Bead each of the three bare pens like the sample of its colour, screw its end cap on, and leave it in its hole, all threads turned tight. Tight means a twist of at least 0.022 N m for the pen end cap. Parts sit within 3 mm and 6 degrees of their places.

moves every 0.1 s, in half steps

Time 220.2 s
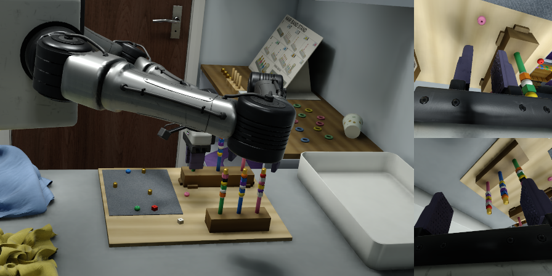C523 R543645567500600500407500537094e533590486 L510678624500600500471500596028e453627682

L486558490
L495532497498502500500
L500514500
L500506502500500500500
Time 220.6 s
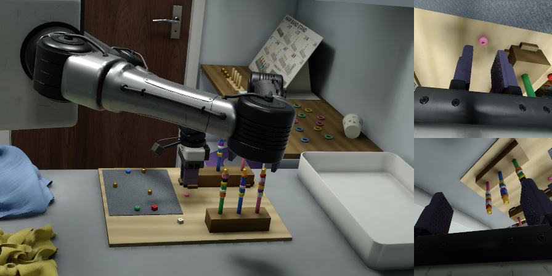C523 R543645567500600500407500537094e533590486 L508689622500600500477500597028e452631680

L500502500
hold
hold
hold
L500522500
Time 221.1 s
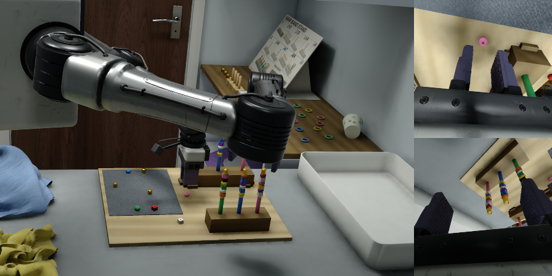C523 R543645567500600500407500537094e533590486 L508689622500600500477500597028e452631680

L500542500
L498548500
L500540500
L500528500
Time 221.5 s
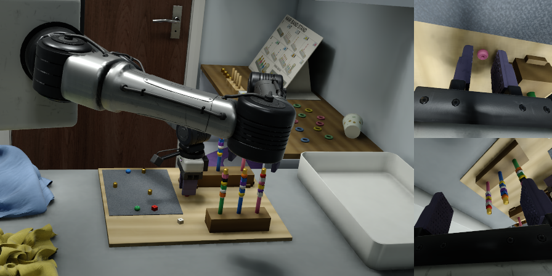C523 R543645567500600500407500537094e533590486 L508698622500600500477500597028e451635678

L500516500
L500508500
hold
hold
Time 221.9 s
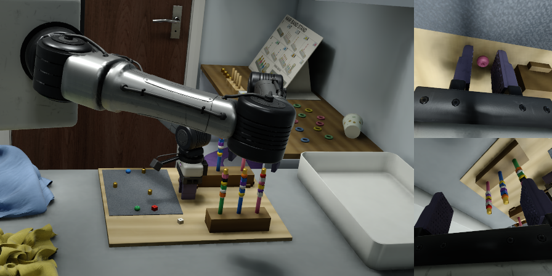C523 R543645567500600500407500537094e533590486 L508700622500600500477500597028e450636677

L500498500500500500481
hold
hold
hold
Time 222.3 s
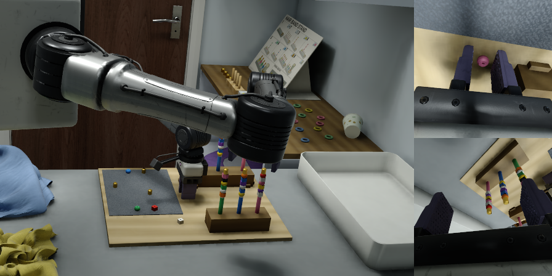C523 R543645567500600500407500537094e533590486 L508700622500600500477500597023e450636677

hold
hold
hold
hold
hold
L500500500500500500504
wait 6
L502478500
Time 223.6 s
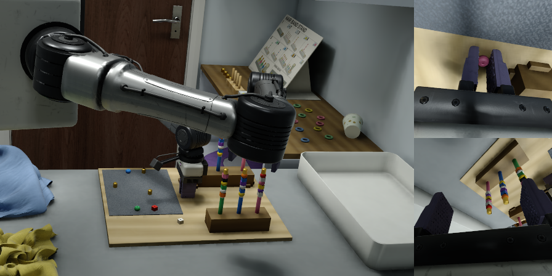C523 R543645567500600500407500537094e533590486 L508700622500600500477500597015e450636677

L502452500500502500500
L511422507500508500500e513460522
L517402513500514500500e521446524
L526394521500518500500e523440524
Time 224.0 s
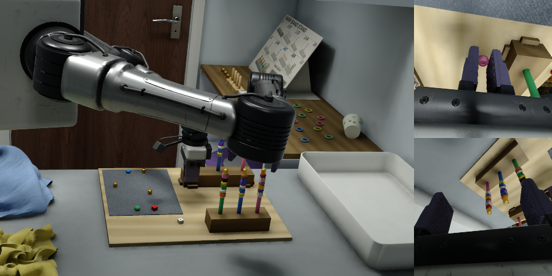C523 R543645567500600500407500537094e533590486 L510685623501600500483500599015e453628681

L529396524500520502500
L533398525500520502500
L539400526500520500500
L551416537500520500500
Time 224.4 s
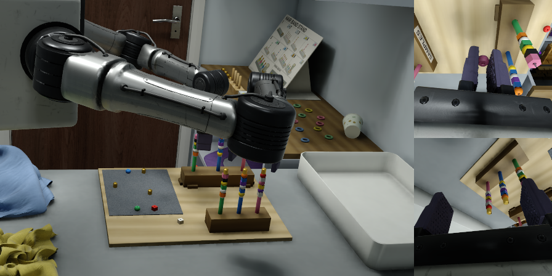C523 R543645567500600500407500537094e533590486 L517663628500600500498500600015e457616685

L566436549500520500500
L578468559500520500500
L585494562500520500500
L587510565502520500500
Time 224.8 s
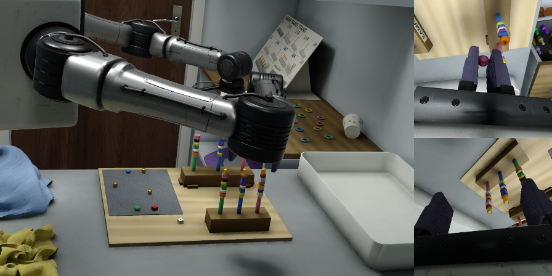C523 R543645567500600500407500537094e533590486 L533655640499600499513501599015e463609682

L582512559502518499500e535478467
L561512546500512498500
L538506530500506498500
L519506515502504499500
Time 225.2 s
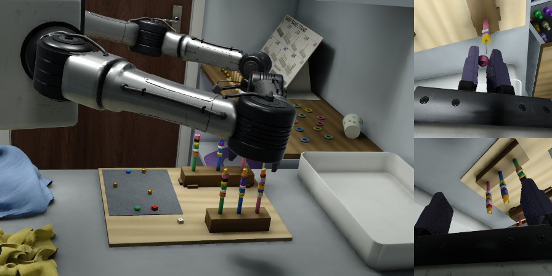C523 R543645567500600500407500537094e533590486 L546656650499600499522501597015e469605676

L509504504
L503502503
hold
hold
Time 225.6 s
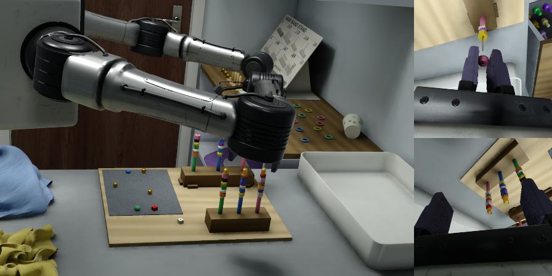C523 R543645567500600500407500537094e533590486 L547657651500600500523500597015e470605676

hold
L500510498
L500520500
L500522500
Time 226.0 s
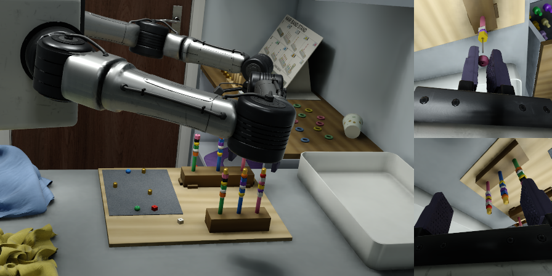C523 R543645567500600500407500537094e533590486 L548659651500600500523500597015e470606675

L500520500
L500526498
L500536498
L498540500
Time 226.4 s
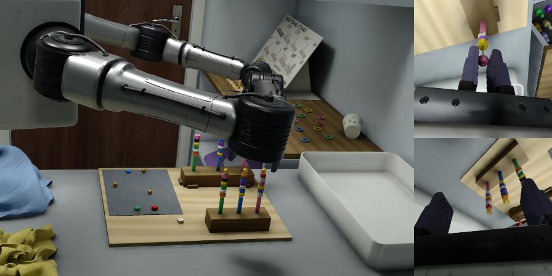C523 R543645567500600500407500537094e533590486 L548663651500600500523500597015e470609674

L498536500
L500520500
hold
hold
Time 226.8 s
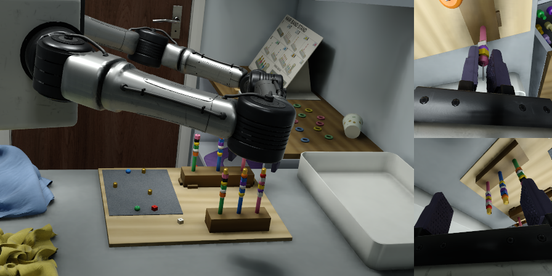C523 R543645567500600500407500537094e533590486 L547669650500600500523500597015e470612673

hold
L500500500500500500510
L500500500500500500509
hold
hold
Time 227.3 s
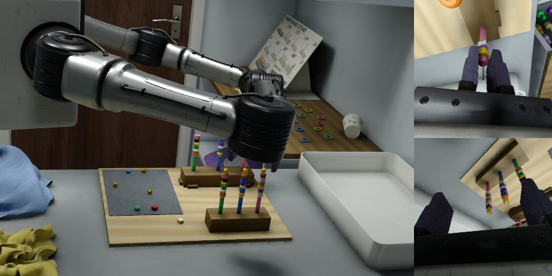C523 R543645567500600500407500537094e533590486 L547669650500600500523500597015e470612673

hold
hold
L500488500
L500466500
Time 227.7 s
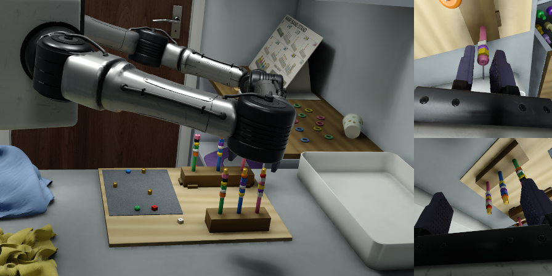C523 R543645567500600500407500537094e533590486 L547669650500600500523500597024e470611673

L500442500500504500500
L499424498498510500500
L487432478498514500500
L466464446500520500500e492486517
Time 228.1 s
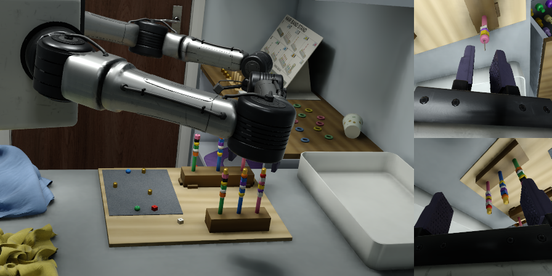C523 R543645567500600500407500537094e533590486 L546655649501600500529500596024e469606676

L449504422500524502500e491504510
L445530412500524502500
L445546414500524500500
L447552415500524500500
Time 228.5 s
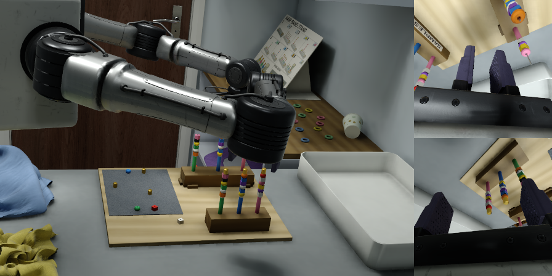C523 R543645567500600500407500537094e533590486 L535659631500600500546500589024e467609677

L446556417500524500500
L446554417500526500500
L446554417500526502500
L448554417500526502500
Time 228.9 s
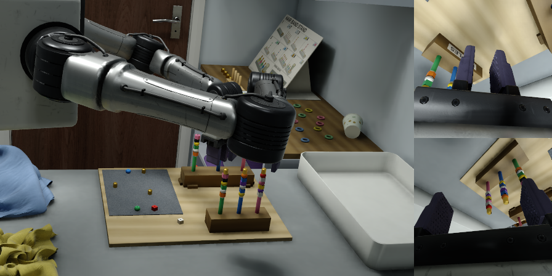C523 R543645567500600500407500537094e533590486 L525669616501600500560499580024e467617673

L446554417500526500500e506532467
L446554417498524500500e507530463
L448554419498524500500
L450552420500524500500
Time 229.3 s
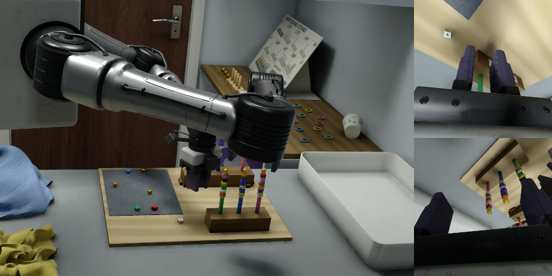C523 R543645567500600500407500537094e533590486 L513681598500600500573500568024e468624665

L457542432500518500500
L470528453500510500500
L485516478
L494508490
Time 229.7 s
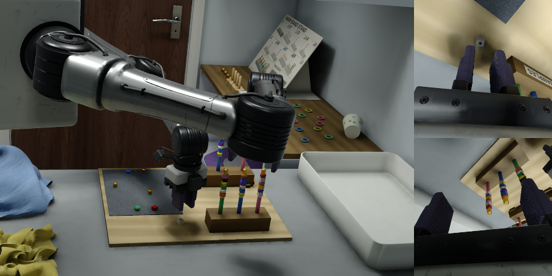C523 R543645567500600500407500537094e533590486 L505689586500600500581500559024e469630658

L497504495
hold
hold
hold
hold
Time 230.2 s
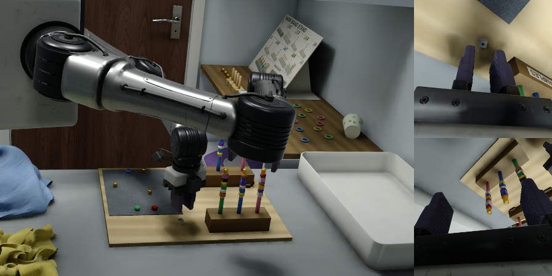C523 R543645567500600500407500537094e533590486 L505690585500600500581500559024e469630657

L500520500
L500542500500502500500
L500548500
L500538500
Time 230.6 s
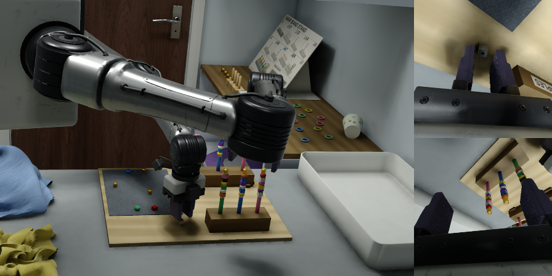C523 R543645567500600500407500537094e533590486 L505696585500600500581500558024e467633656

L500526500
L500516502
L500508500
L500504500
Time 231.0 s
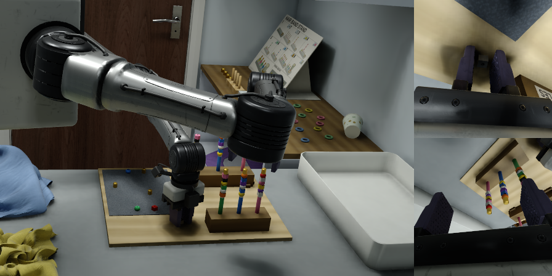C523 R543645567500600500407500537094e533590486 L505700585500600500581500558024e467635655

hold
L500500500500500500484
hold
hold
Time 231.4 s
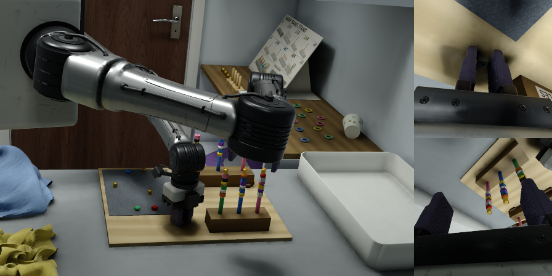C523 R543645567500600500407500537094e533590486 L505701585500600500581500558015e467635655

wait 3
L500500500500500500496
hold
hold
L504480507500496500500
L511458515500492500500
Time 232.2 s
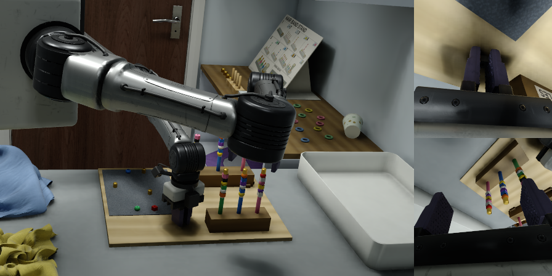C523 R543645567500600500407500537094e533590486 L505699585500600500581500559012e467634655

L524446537500480500500
L536446556500468500500e503468540
L541448568500464502500
L545450569500462500500
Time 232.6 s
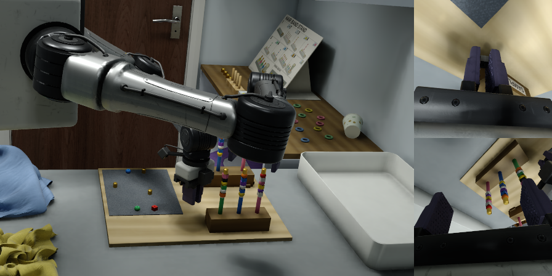C523 R543645567500600500407500537094e533590486 L512688596500600500567500574012e467628663

L545452569500462500500
L544454571500462500500
L544454571500462500500
L544452571500462500500
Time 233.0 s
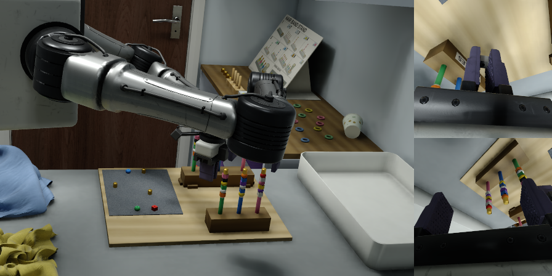C523 R543645567500600500407500537094e533590486 L521677611500600500543500590012e466623670

L545452569500464500500
L545452569502464500500
L545452569502462500500
L545454569500462500500e504466516
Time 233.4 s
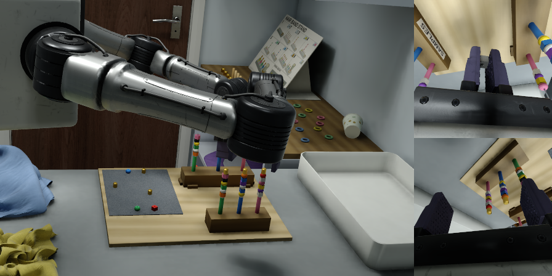C523 R543645567500600500407500537094e533590486 L531667626500600500517500599012e466617674

L546456571500462500500
L548458574500462498500
L548468574500462498500
L546478571500466500500
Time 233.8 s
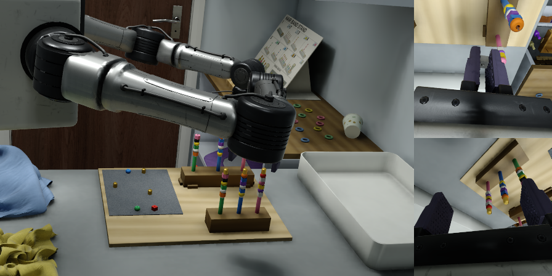C523 R543645567500600500407500537094e533590486 L541658641500600500488500599012e467611676

L536490556500478500500
L524496537502490499500
L512500519
L506500510500500500500
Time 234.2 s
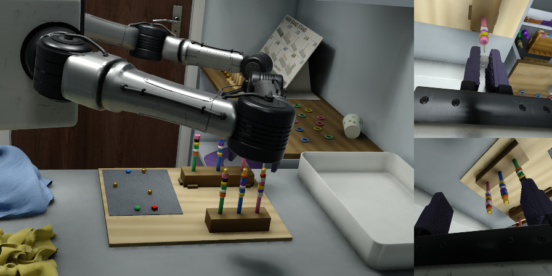C523 R543645567500600500407500537094e533590486 L547657650500600500478500597012e469609675

hold
hold
hold
L500512500
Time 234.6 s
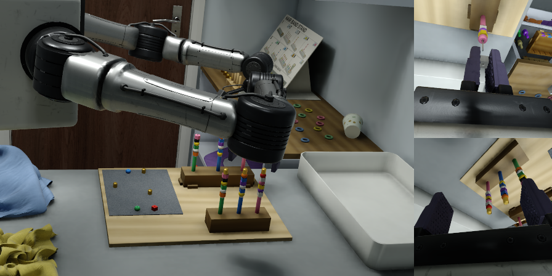C523 R543645567500600500407500537094e533590486 L547657651500600500478500597012e469609675

L500520500
L499522498
L500518498
L500522500
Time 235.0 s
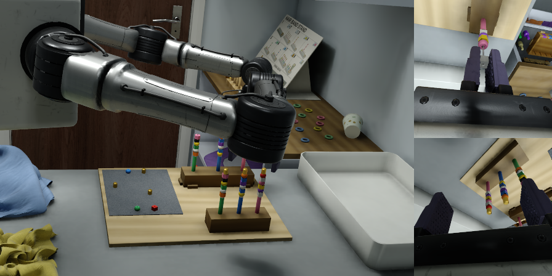C523 R543645567500600500407500537094e533590486 L547661650500600500478500597012e469611674

L500526500
L500528500
L500524500
L500514500
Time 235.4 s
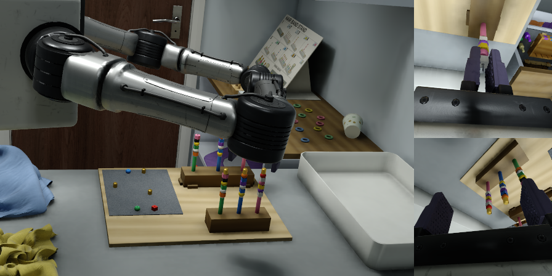C523 R543645567500600500407500537094e533590486 L547667650500600500478500598012e469613673

hold
hold
hold
L500500502500500500516
hold
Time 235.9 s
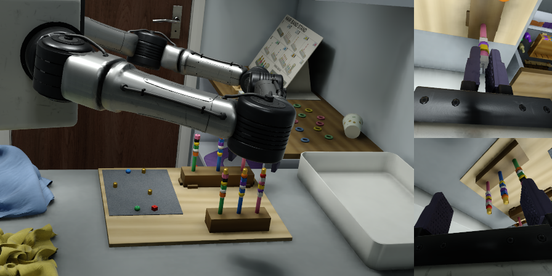C523 R543645567500600500407500537094e533590486 L547667651500600500478500598012e469613672

hold
hold
hold
hold
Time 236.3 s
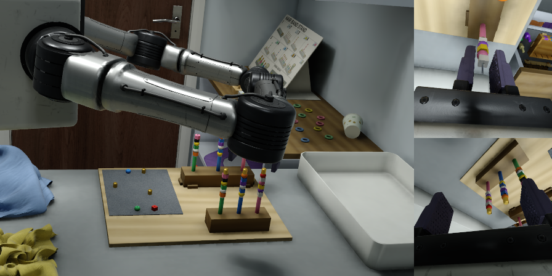C523 R543645567500600500407500537094e533590486 L547667651500600500478500598027e469613673

hold
hold
L500490498
L500472498e502480509
L498456501500502500500
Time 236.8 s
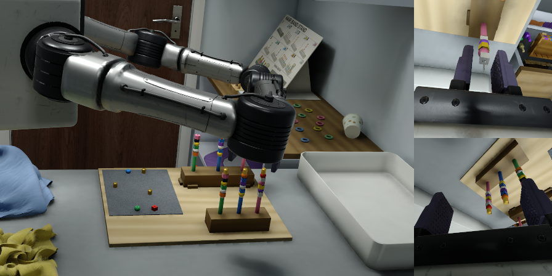C523 R543645567500600500407500537094e533590486 L547665650500600500478500598028e469612673

L492450506500506500500
L472462512500514500500
L444482525500522500500
L421504536500526500500
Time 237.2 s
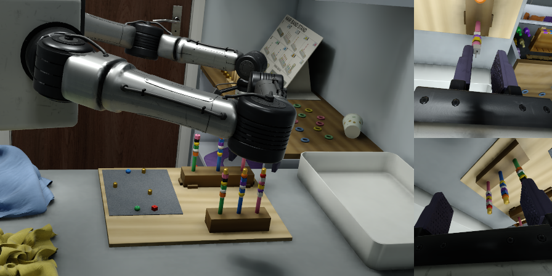C523 R543645567500600500407500537094e533590486 L541657653501600500488500599028e464609681

L412522540500528502500
L415538537500530502500
L422554532500530500500
L431568528500530500500
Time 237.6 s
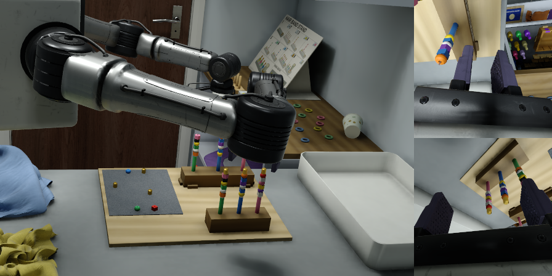C523 R543645567500600500407500537094e533590486 L524664661501600500509500600028e448613694

L440578524500530502500e449522522
L456584520500526502500e462522511
L472586514500518500500
L484576506500510500500
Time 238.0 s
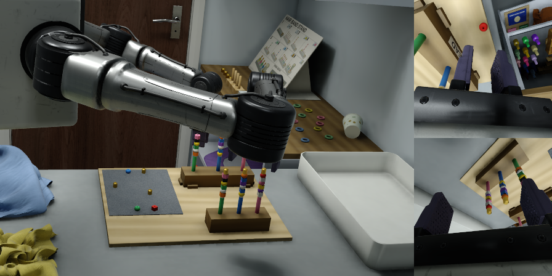C523 R543645567500600500407500537094e533590486 L514682666500600500527500596028e440618696

L494550500
L500526500
L502512500
L502506500
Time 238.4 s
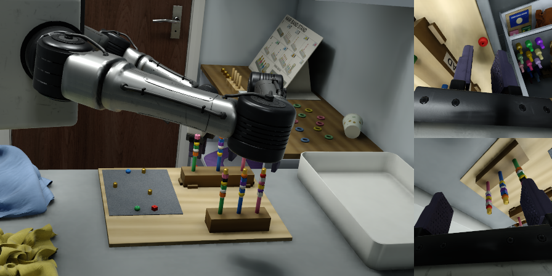C523 R543645567500600500407500537094e533590486 L513689666500600500529500596028e440622695

hold
hold
hold
L500520500
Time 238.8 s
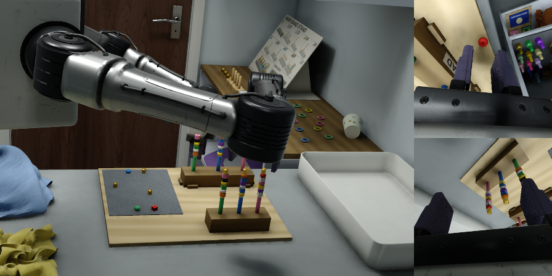C523 R543645567500600500407500537094e533590486 L513690666500600500529500596028e440622695

L500542500
L498548500
L498540500
L500528502
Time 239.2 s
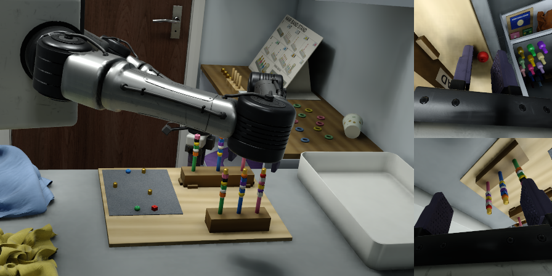C523 R543645567500600500407500537094e533590486 L513698666500600500529500596028e440626692

L500518500
hold
hold
L500500500500500500481
hold
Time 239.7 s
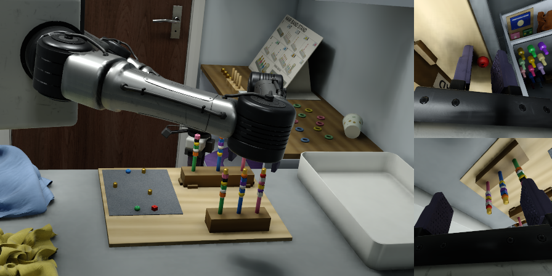C523 R543645567500600500407500537094e533590486 L513701666500600500529500596028e440627691

hold
hold
hold
hold
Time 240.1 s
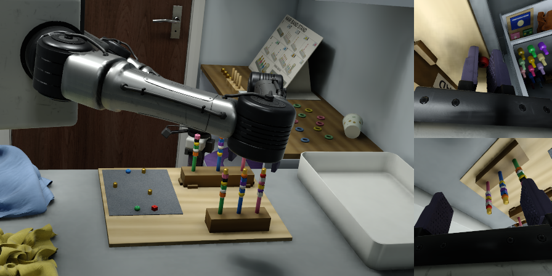C523 R543645567500600500407500537094e533590486 L513701666500600500529500596015e440627691

hold
hold
hold
L500500500500500500504
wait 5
L502480500
L504456499
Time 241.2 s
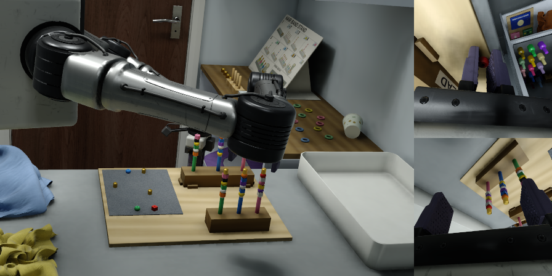C523 R543645567500600500407500537094e533590486 L513698666500600500529500596015e440627692

L511428497e506464518
L520410493
L534402486
L544404480
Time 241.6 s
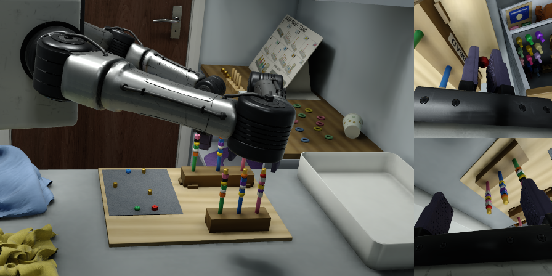C523 R543645567500600500407500537094e533590486 L517681664500600500529500596015e443619694

L549408477
L551412478
L560420474
L572434468
